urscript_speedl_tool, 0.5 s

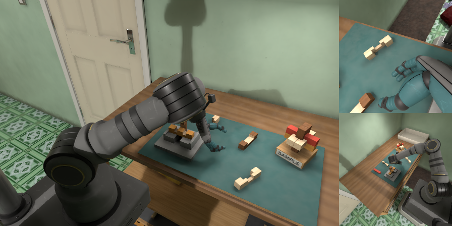R 164 558 616, 82 55 18, -23 59 -77, 47, tips 13 9 105, 18 69 106, 3 69 105. Base. Camera 1462, -2 58 81, 100 4 0

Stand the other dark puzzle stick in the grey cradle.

speedl(in_tool([0.015, -0.004, 0.039, 0.30, -0.17, -0.63]), a=5)
rq_move(105)
set_thumb([0.000, 0.000, 0.000])
set_index([0.000, 0.000, 0.000])
set_middle([0.000, 0.000, 0.000])
set_base([0.000, 0.000, 0.000])
